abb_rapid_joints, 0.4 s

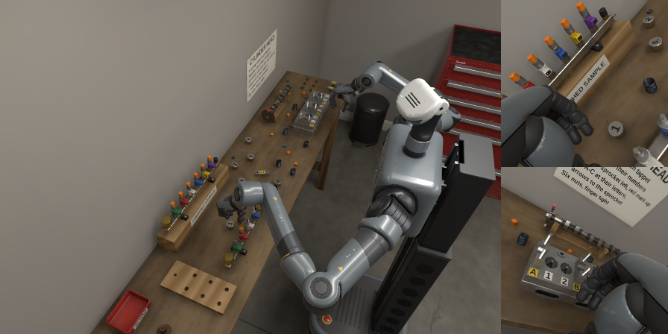R joints -46 55 58 118 -109 72 -169, 344 -521 160, 0 1 -100, 92 -40 0, 36, tips 17 21 123, 26 73 125, 6 73 124, -13 40 66. L joints 36 73 -34 122 64 -70 33, 560 227 137, -11 3 -99, -93 34 11, 34, tips 17 -21 123, 26 -72 125, 6 -72 124, -13 -40 67. Torso joints 663. Base. Camera 211 963 1194, 26 -66 -71, -93 -36 0
T_ROB_R: MoveAbsJ [-46.1,54.9,57.9,118.5,-109.2,72.0,-169.3], vmax, fine, tool0;
T_ROB_R: g_MoveTo 36.2;
T_ROB_R: Set_thumb [16.6,20.5,123.4];
T_ROB_R: Set_index [25.9,73.1,124.7];
T_ROB_R: Set_middle [5.6,73.4,124.4];
T_ROB_R: Set_ring [-13.1,40.2,66.5];
T_ROB_L: MoveAbsJ [35.7,72.6,-34.3,122.0,64.4,-70.1,33.4], vmax, fine, tool0;
T_ROB_L: g_MoveTo 34.0;
T_ROB_L: Set_thumb [16.9,-21.1,123.5];
T_ROB_L: Set_index [25.8,-71.5,124.7];
T_ROB_L: Set_middle [5.6,-71.6,124.4];
T_ROB_L: Set_ring [-13.1,-40.3,66.7];
Set_torso [663.2];
Set_base [0.0,0.0,0.0];

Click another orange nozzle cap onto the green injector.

T_ROB_R: MoveAbsJ [-46.1,54.9,58.0,118.5,-109.2,72.1,-169.2], vmax, fine, tool0;
T_ROB_R: Set_thumb [16.5,20.0,123.5];
T_ROB_R: Set_index [25.7,72.5,124.7];
T_ROB_R: Set_middle [5.6,74.0,124.4];
T_ROB_R: Set_ring [-13.2,40.1,66.6];
T_ROB_L: MoveAbsJ [41.3,64.7,-39.8,126.3,59.3,-72.8,37.2], vmax, fine, tool0;
T_ROB_L: g_MoveTo 33.1;
T_ROB_L: Set_thumb [16.9,-22.1,123.5];
T_ROB_L: Set_index [25.8,-71.5,123.7];
T_ROB_L: Set_middle [5.6,-71.9,124.2];
T_ROB_L: Set_ring [-13.1,-40.3,67.7];
Set_base [-0.1,0.0,0.0];
